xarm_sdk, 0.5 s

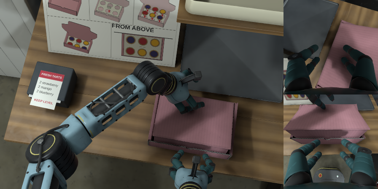R 397 -18 92, 69 4 -72, 5 -100 0, 51, tips 18 -33 131, 19 34 131, -19 33 131, -19 -33 131. L 587 19 108, 22 -53 -82, -92 -39 1, 60, tips 19 38 131, 19 -38 131, -19 -38 131, -19 37 131. Base. Camera 168 51 1255, 32 9 -94, 23 -97 -2
right.set_servo_cartesian([396.7, -17.9, 91.5, -180.0, -43.7, 3.1])
right.set_gripper_position(385)
right.move_thumb(18.2, -33.2, 131.3)
right.move_index(18.6, 33.7, 131.4)
right.move_middle(-18.6, 32.9, 131.1)
right.move_ring(-18.6, -32.8, 130.8)
left.set_servo_cartesian([587.1, 19.2, 108.0, 179.5, -34.8, -66.5])
left.set_gripper_position(458)
left.move_thumb(18.5, 38.1, 131.2)
left.move_index(18.6, -38.3, 131.2)
left.move_middle(-18.6, -38.1, 131.3)
left.move_ring(-18.6, 37.2, 131.1)
base.move(0.0, 0.0, 0.0)

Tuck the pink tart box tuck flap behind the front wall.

right.set_servo_cartesian([396.8, -18.0, 91.4, -180.0, -43.7, 3.1])
right.set_gripper_position(386)
right.move_thumb(18.2, -33.4, 131.3)
right.move_index(18.6, 33.6, 131.5)
right.move_middle(-18.6, 32.8, 131.2)
right.move_ring(-18.6, -32.8, 130.5)
left.set_servo_cartesian([584.1, 17.0, 95.4, 180.0, -34.9, -67.3])
left.move_thumb(18.5, 38.0, 131.7)
left.move_middle(-18.6, -38.8, 130.9)
left.move_ring(-18.6, 48.2, 131.1)
base.move(-0.1, -0.1, 0.0)
